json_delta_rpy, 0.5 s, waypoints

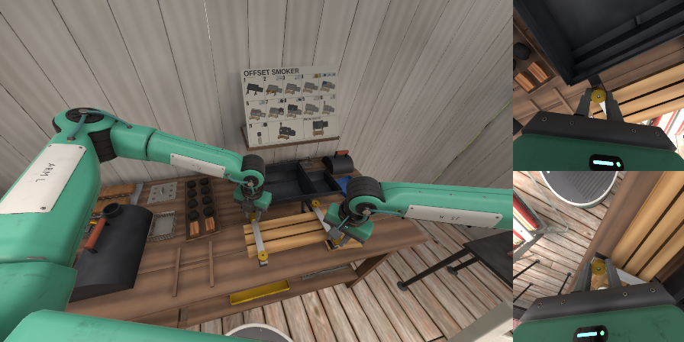R 428 -214 161, 0 0 -100, 54 84 0, 26. L 486 57 162, 0 0 -100, -29 -96 0, 26. Base. Head 6 41. Camera 141 9 676, 75 8 -66, 10 -99 0

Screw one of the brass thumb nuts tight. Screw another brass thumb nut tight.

{"right": {"position": {"x": -2.5, "y": -0.1, "z": 0.1}, "rotation": {"roll": 0.3, "pitch": 0.1, "yaw": -28.7}, "grip": 0.00}, "left": {"position": {"x": -1.8, "y": -0.7, "z": 0.1}, "rotation": {"roll": -0.3, "pitch": 0.6, "yaw": -29.3}, "grip": 0.00}, "base": {"forward": 0.1, "left": -0.1, "turn_left": 0.0}, "head": {"pan": -0.1, "tilt": 0.0}}
